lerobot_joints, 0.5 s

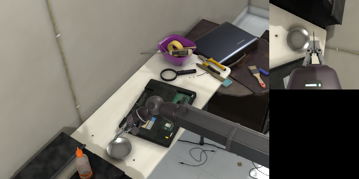R joints -49 160 188 42 -57 56, 581 777 123, -6 78 -63, 37 60 71, 1. Torso joints 305. Camera -341 764 1292, 70 -5 -71, -14 -99 -7
{"j1.pos": -49.0, "j2.pos": 160.3, "j3.pos": 187.7, "j4.pos": 41.6, "j5.pos": -56.8, "j6.pos": 56.5, "grip.pos": 1, "t1.pos": 304.7}

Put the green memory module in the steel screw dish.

{"j1.pos": -49.0, "j2.pos": 160.4, "j3.pos": 187.8, "j4.pos": 41.5, "j5.pos": -56.9, "j6.pos": 56.5, "grip.pos": 0, "t1.pos": 246.5}
